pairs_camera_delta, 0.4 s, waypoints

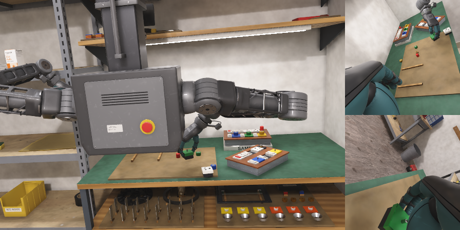R 70 168 1315, -5 86 51, -93 15 -33, 40, tips 15 21 124, 24 76 125, 6 75 125, -10 43 56. L -469 -29 1334, 8 97 22, -91 16 -38, 96, tips 15 12 123, 21 -106 124, 4 -106 125, -13 -107 122. Base. Camera 538, -8 -97 -21

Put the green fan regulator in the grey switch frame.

R: position x=+89 y=-11 z=-3 rotation rx=+1.4 ry=+17.1 rz=+3.7 grip=-15 thumb thumb_x=+2 thumb_y=+21 thumb_z=-5 index index_x=-1 index_y=-11 index_z=-2 middle middle_x=+0 middle_y=-9 middle_z=-3 ring ring_x=+0 ring_y=+0 ring_z=+0 | L: position x=+0 y=+0 z=+0 rotation rx=+0.0 ry=+0.0 rz=+0.1 | base forward=+0 left=+0 turn_left=+0.0
